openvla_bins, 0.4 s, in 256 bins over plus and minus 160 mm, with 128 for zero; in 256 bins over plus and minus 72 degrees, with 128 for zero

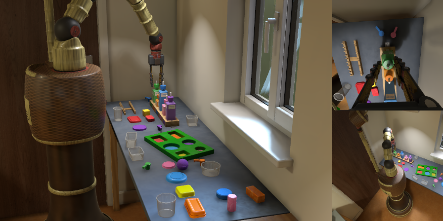R -59 -167 2727, 1 95 32, 97 -8 22, 40. Camera 1633, 0 -95 -32

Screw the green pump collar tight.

128 128 128 127 45 99 78
